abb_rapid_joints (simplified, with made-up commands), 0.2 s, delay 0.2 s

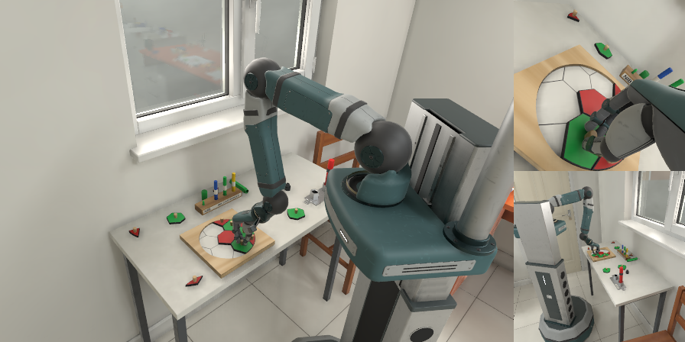R joints 47 71 126 -53 5, 326 -264 39, 3 4 -100, 62 -78 -2, 6, tips 15 33 125, 24 54 126, 7 53 125. Torso joints 791. Base. Camera 418 620 859, -13 -84 -52, -99 12 4
MoveAbsJ [47.5,71.2,126.2,-53.5,4.8], v10, fine, tool0;
g_MoveTo 5.6;
Set_thumb [15.2,32.8,124.5];
Set_index [24.4,53.6,125.6];
Set_middle [6.6,53.1,125.2];
Set_torso [790.6];
Set_base [0.0,0.0,0.0];

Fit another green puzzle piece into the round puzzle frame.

MoveAbsJ [47.5,70.2,126.9,-53.3,4.8], v30, fine, tool0;
g_MoveTo 30.2;
Set_thumb [15.0,23.2,124.7];
Set_index [24.2,68.8,125.7];
Set_middle [6.6,67.2,125.2];
Set_base [-0.1,0.0,0.0];
